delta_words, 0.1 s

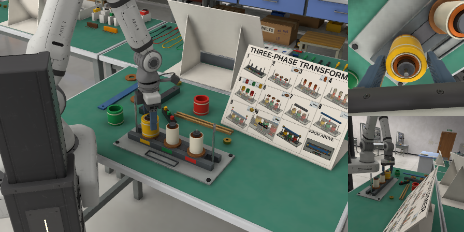R -81 731 1157, 0 100 0, 33 0 -94, 66. Base. Camera 1620, 0 52 85, 100 0 0

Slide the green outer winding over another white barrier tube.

R up 4 tipaway 0 open 8
